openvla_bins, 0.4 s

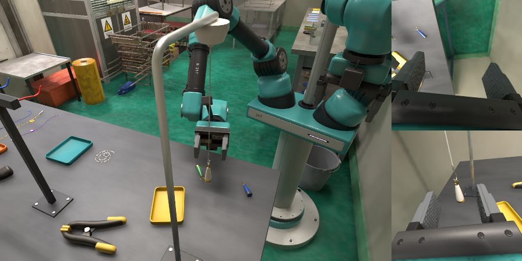R 38 54 627, -14 59 -80, -99 -6 12, 60. L 321 -54 521, 1 81 58, 76 37 -54, 94. Camera 579, -1 -81 -58

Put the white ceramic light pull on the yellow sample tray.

127 156 123 115 133 135 87 128 128 128 128 128 128 255
